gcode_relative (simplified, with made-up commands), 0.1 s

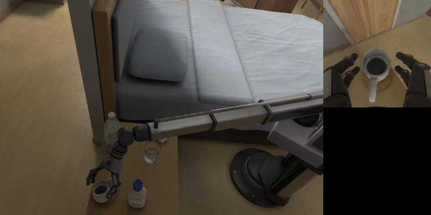R 634 1004 660, -10 74 -67, 99 13 0, 88, tips 19 -52 146, 18 52 147, -18 52 147, -18 -53 146. Camera 258 1239 1647, 34 -58 -74, -79 -60 10

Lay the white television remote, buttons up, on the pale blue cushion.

G91 G1 X0.2 Y0.2 Z10.0
